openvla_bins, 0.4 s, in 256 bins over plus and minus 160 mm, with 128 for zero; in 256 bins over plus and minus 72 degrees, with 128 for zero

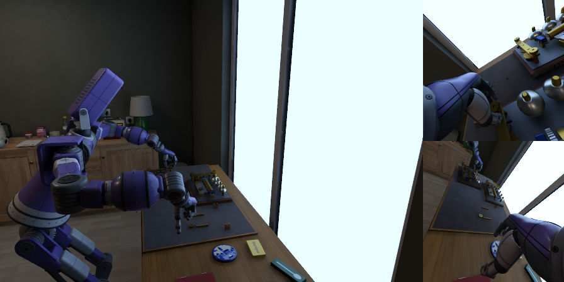R -100 298 958, 0 96 26, 30 -25 92, 47, tips 15 4 124, 15 89 126, 7 43 74, -10 40 66. L -285 172 1826, 1 95 30, -89 14 -43, 30, tips 15 -24 125, 24 -70 126, 6 -69 125, -10 -40 66. Base. Camera 748, 0 -96 -27

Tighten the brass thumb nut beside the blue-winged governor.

128 128 128 128 128 128 125 128 128 128 128 128 128 128 128 128 128 128 128 128 128 128 127 57 106 80 128 128 128 128 128 128 128 128 128 128 128 128 128 128 128
